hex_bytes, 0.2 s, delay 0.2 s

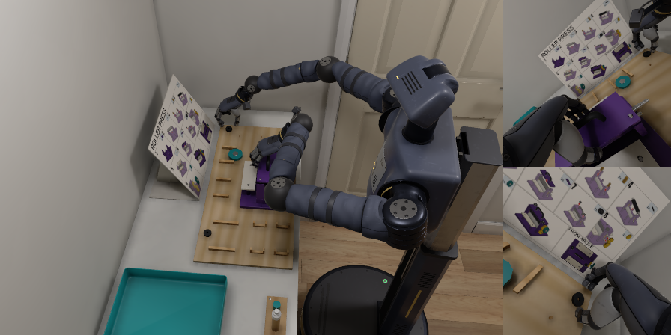R -102 1293 1453, 0 100 0, -100 0 9, 40, tips 15 19 125, 24 75 126, 6 75 126, -10 40 66, -21 39 59. L 55 1190 1136, 1 100 0, 99 -1 -11, 64, tips 16 -8 124, 21 -87 126, 3 -87 125, -13 -87 122, -28 -83 109. Base. Camera 2147, 0 73 68, 100 0 0

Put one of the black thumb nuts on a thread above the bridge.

8037FF85D800800800BA78018188008007D98008007D58018008008008008008008078088128008008004F27FF8B080780079F8007FF7B88037FF7D38008007EE800800800800
